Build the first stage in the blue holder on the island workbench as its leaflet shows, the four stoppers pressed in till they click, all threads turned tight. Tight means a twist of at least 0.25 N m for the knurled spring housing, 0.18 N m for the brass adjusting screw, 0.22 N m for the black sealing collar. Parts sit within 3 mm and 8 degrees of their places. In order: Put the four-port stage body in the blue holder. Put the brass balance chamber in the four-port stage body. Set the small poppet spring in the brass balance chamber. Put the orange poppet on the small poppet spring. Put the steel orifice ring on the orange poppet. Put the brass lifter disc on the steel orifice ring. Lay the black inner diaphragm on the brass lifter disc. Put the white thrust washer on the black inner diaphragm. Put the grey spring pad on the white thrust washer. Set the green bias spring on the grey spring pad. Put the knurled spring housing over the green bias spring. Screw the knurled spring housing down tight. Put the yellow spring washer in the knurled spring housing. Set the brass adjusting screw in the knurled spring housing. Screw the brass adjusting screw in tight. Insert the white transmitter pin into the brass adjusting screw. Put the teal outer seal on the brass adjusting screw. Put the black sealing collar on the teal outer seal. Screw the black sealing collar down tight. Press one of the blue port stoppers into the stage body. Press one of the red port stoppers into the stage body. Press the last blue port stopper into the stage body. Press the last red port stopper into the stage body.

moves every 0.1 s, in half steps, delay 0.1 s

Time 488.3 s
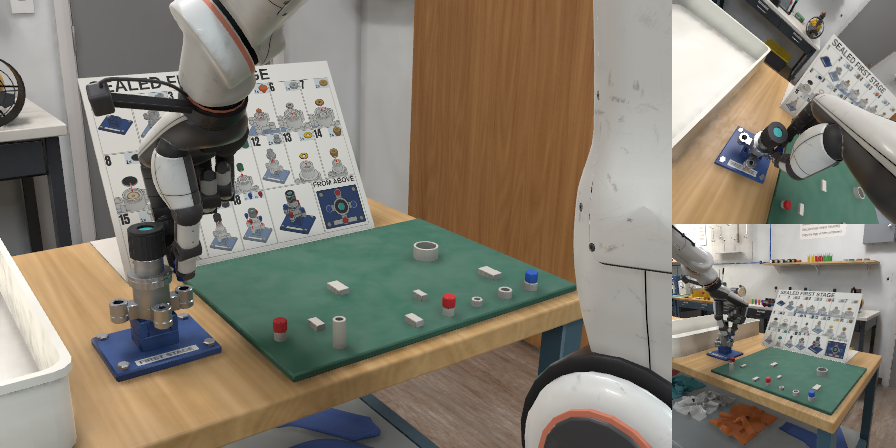C519 R454581444501600500452500587001t522550676i523581677m510564589r486560580l469559572e535475343

hold
hold
hold
hold
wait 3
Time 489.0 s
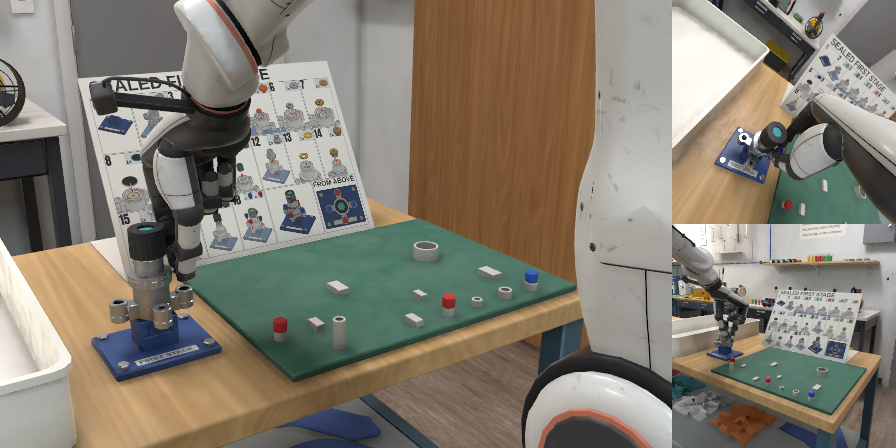C519 R454581444500600500452500588001t522550676i523581677m510564589r486560580l469559572e535475343

R502500501
R502502501
R502504501
R503506499
R503506499
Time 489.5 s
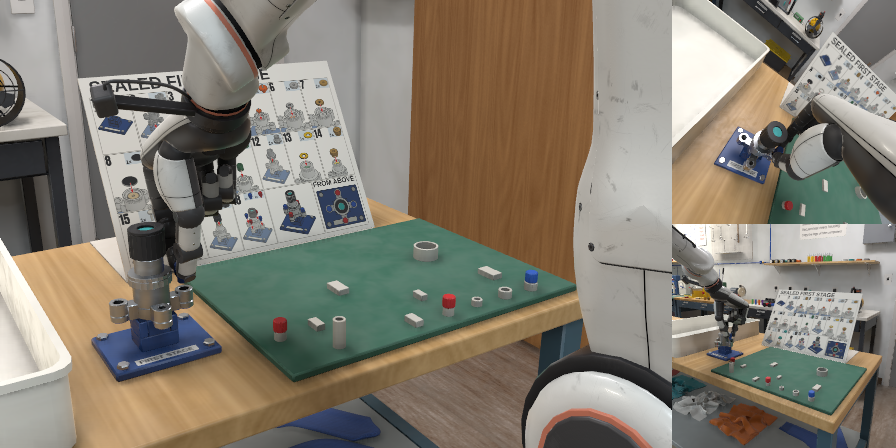C519 R454581444500600500452500588001t522550676i523581677m510564589r486560580l469559572e534475343

hold
R502502501
R503504499
R501504498
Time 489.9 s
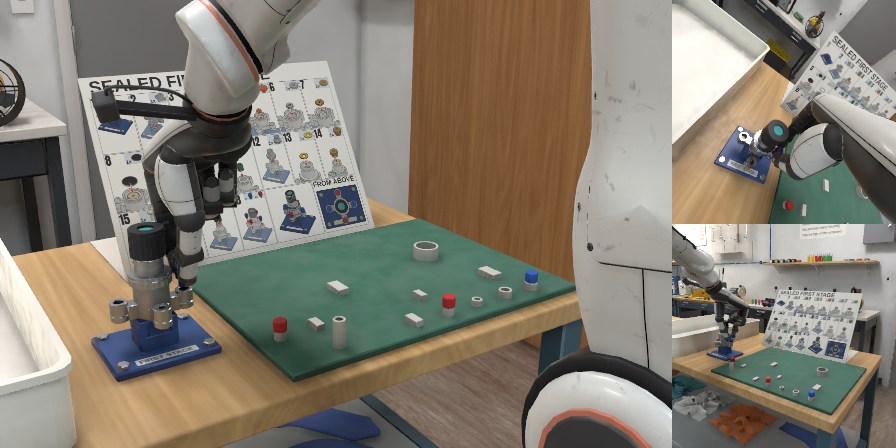C519 R455583444500600500452500588001t522550676i523581677m510564589r486560580l469559572e534475344

R501502498
R501502498
R503504499
R503504499
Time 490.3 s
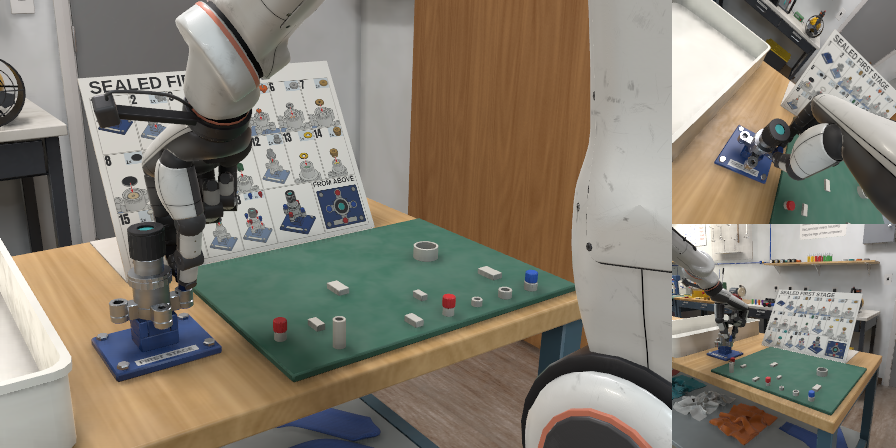C519 R455584444500600500452500588001t522550676i523581677m510564589r486560580l469559572e534475344

R500504500
R500504500
hold
hold
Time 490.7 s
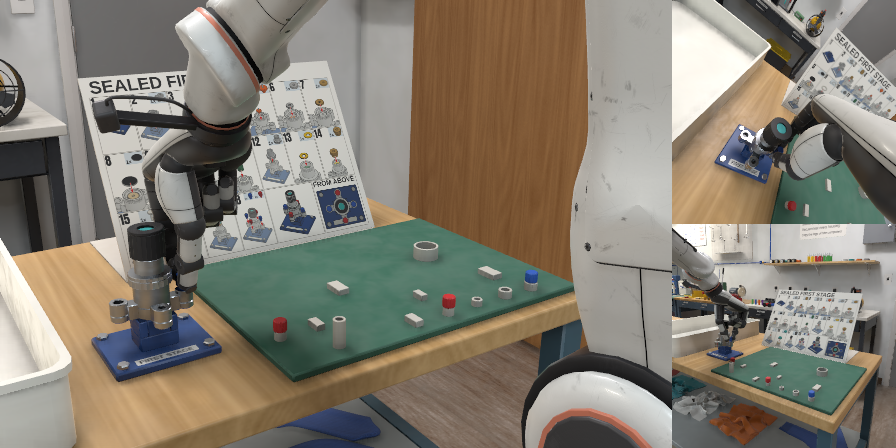C519 R455585444500600500452500588001t522550676i523581677m510564589r486560580l469559572e533475345

hold
hold
Rt503522493i504476490m500499501l500500501
Rt503528490i505470487
R501500498t503529489i505469486
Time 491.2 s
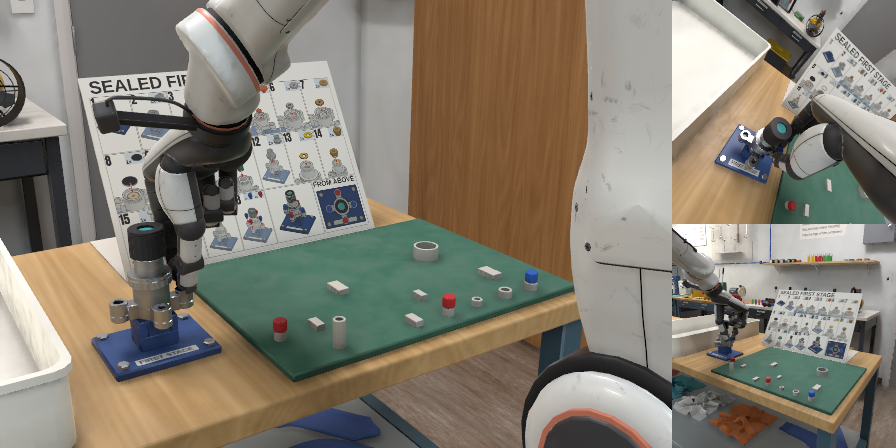C519 R455585444500600500452500588001t523550676i523580677m510564589r486560580l469559572e533475345

R501502498t503529489m500501500l501501500
R501506498
R501506498t504529489
R501508498
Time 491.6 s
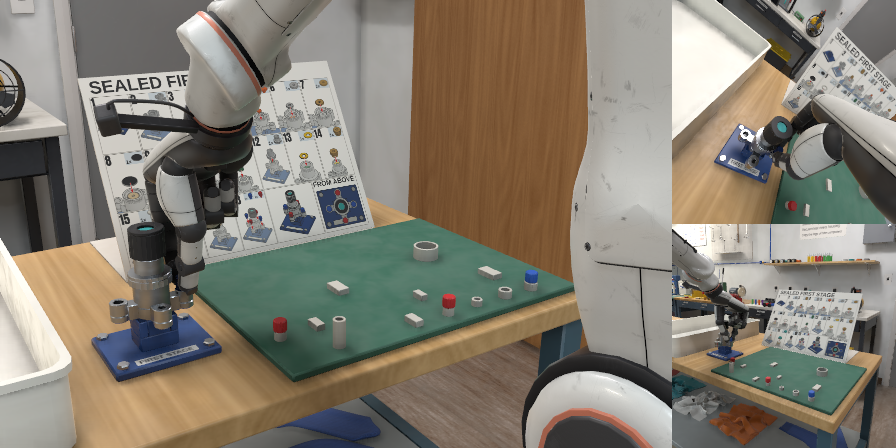C519 R455585444500600500452500588000t522551676i526580677m510564590r486561580l469560572e533475345

R501512498
R501514498
R501518498
R501522498
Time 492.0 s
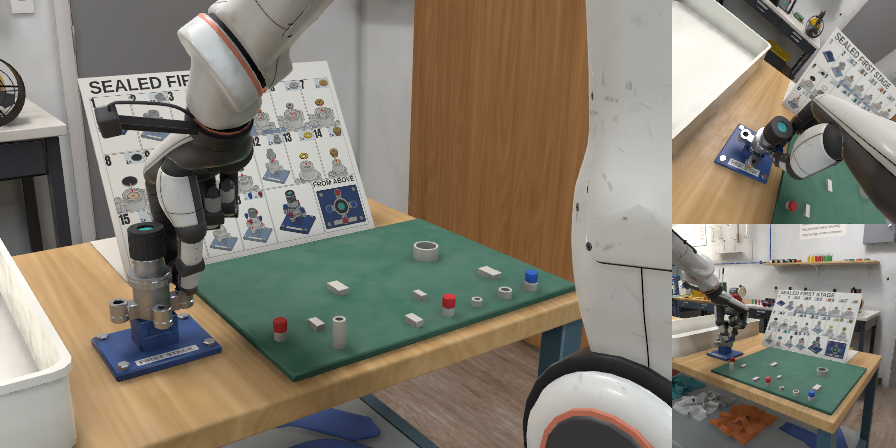C519 R455585444500600501452499588000t522551676i526580677m510564590r486561580l469560572e533475345

R501524498
R501528498t503530489i502471487m500500499
R501530498
R500500500500500500500
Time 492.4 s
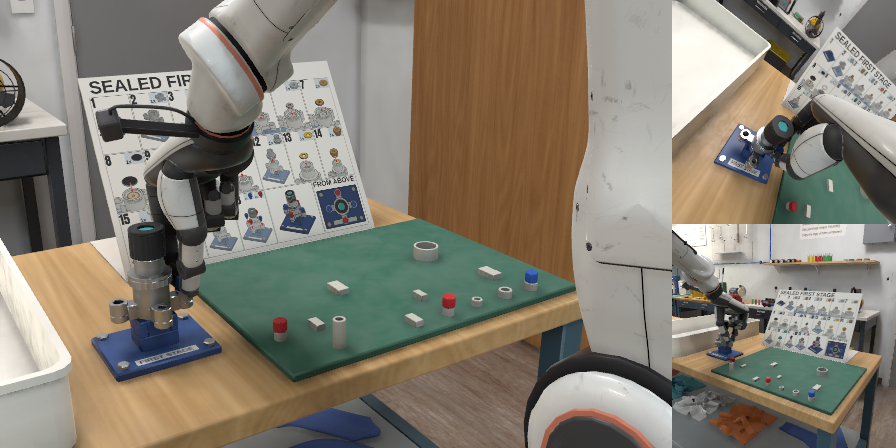C519 R455586444500600501452499588000t520550676i527579677m510564589r486561580l469560572e533475345

hold
hold
hold
R501500498
hold
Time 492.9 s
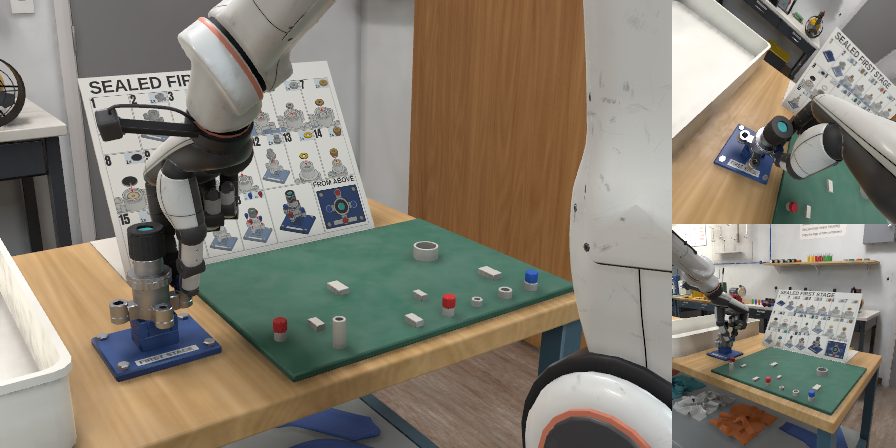C519 R455586444500600501452499588000t520551676i528579678m510564589r486561580l469560572e533475345

Rt503524491i499475489
R501500496498500499500t501509497i499491496
Rt501500500i503500500
Rt502499500i505501500
Rt501498500i502501500
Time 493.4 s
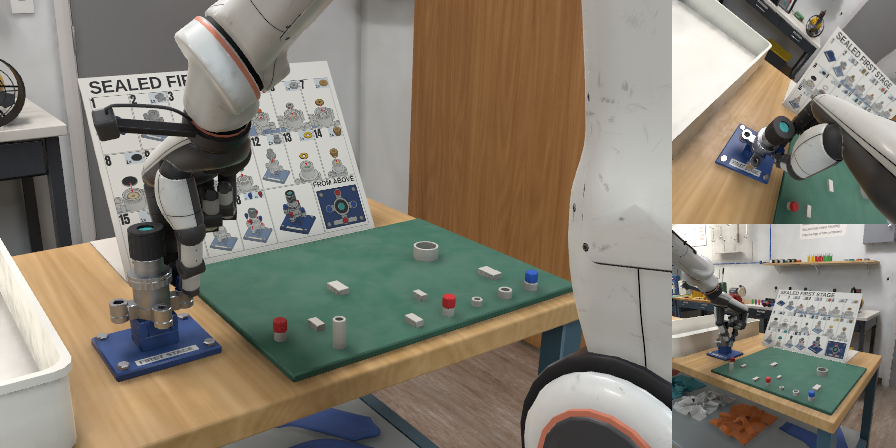C519 R454586444500600500452500588001t519550676i526581678m510564589r486561580l469560572e533475345

hold
R503498499t501498500i501502500
R506488502t501492500i499510500m500498506r500499502l501497503
R509478504t501487500i496518500m500497510r500497509l500498504
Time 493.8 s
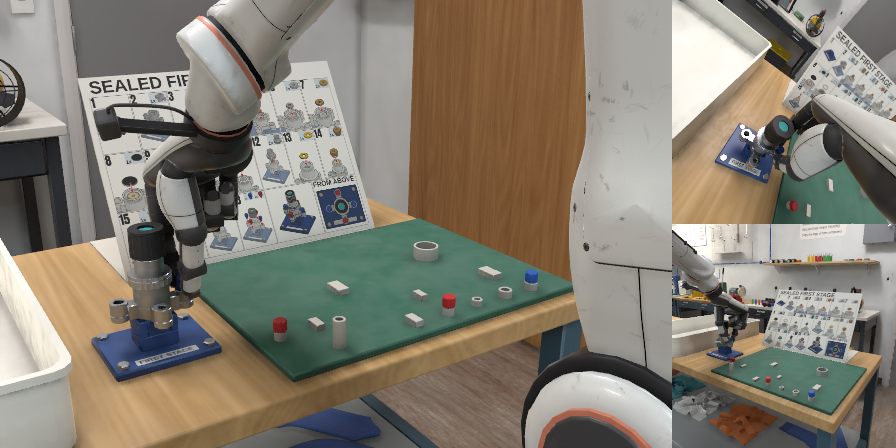C519 R455586444500600500452500588005t520547676i528583678m510564589r486561580l469560573e533475345

R516472506500506500500t501486501i495517501m499498512r500499507l501497508
R525474502500512500500i495510500m499500509r500499504l500499505
R541488496500526500500i497503500m499501506r500500503
R557504490500542500500m500500504l500500502
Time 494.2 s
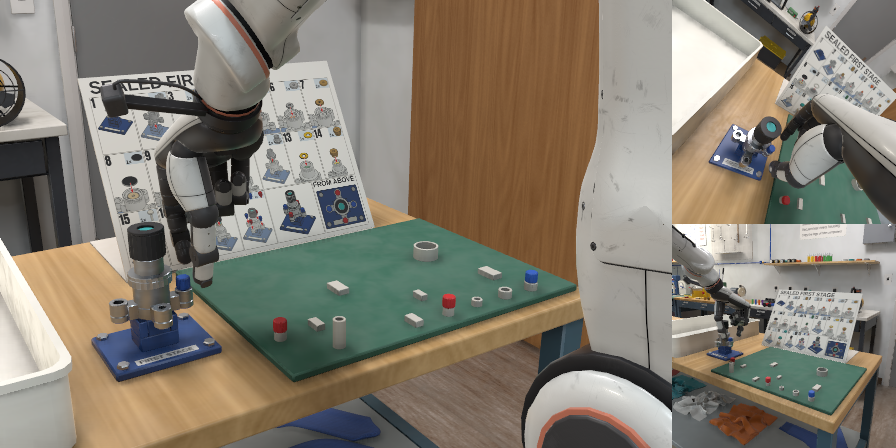C519 R460581444500600500462500592029t521532677i522602678m509562603r486558588l469556580e536474341

R568516485498550499500r500500503l501500502
R573522481498556499500r500500503l501500502
R576528481499558497500r500500503l501500502
R574530483501558496500r500499502l500500502
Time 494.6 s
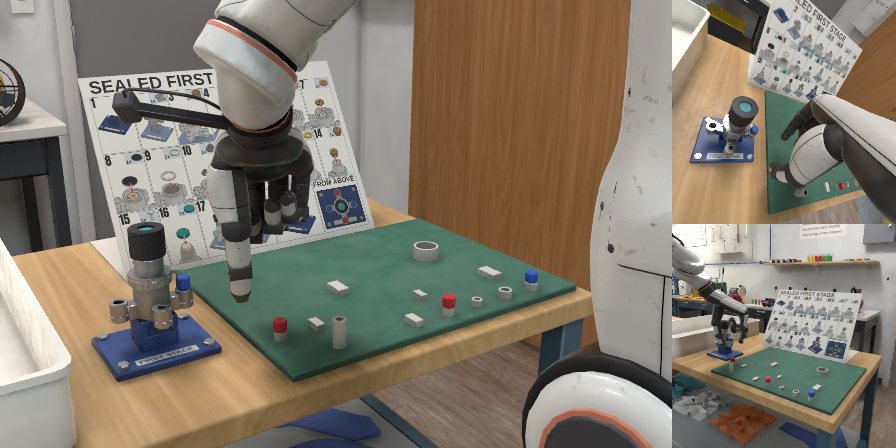C519 R473585441499600499496501600029t521531677i522602678m509561605r486558591l469556582e539474337

R561532485499548497500r500499502
R540532491499532497500l501499501
R521524495498516496500
hold
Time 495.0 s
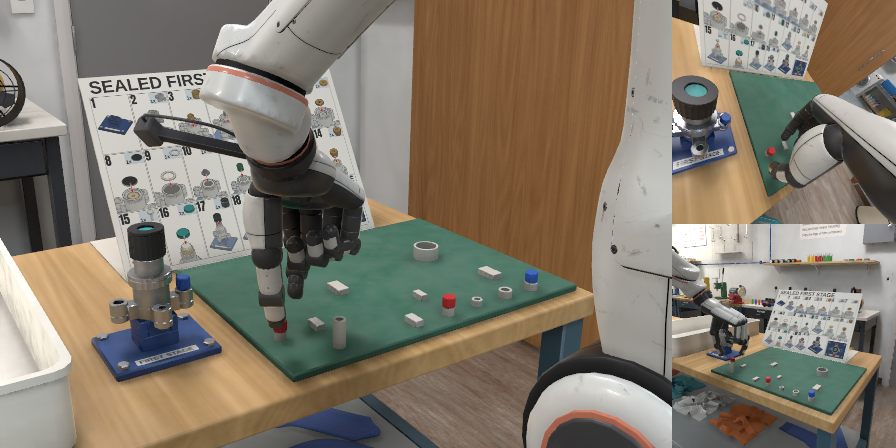C519 R484591439499600500526501597029t521531677i522602678m509561605r486557594l470555584e540474337

hold
hold
hold
R491510503t500504500i500497500
